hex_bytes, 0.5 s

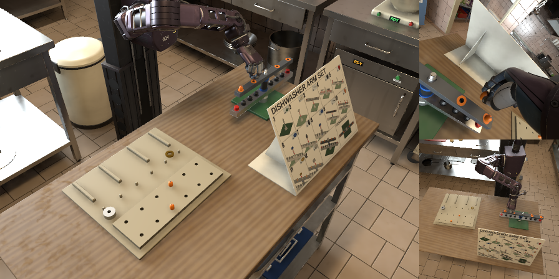R 166 729 1127, 3 100 -3, 72 -5 -69, 1, tips 11 34 103, 22 51 106, 5 44 103, -8 36 47, -18 35 43. Base. Camera 913, 1 68 73, 100 -1 0

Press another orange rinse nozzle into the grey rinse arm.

8F076C8D7800800800FFF7E27B382680882781280082781A800800800800800800800800800
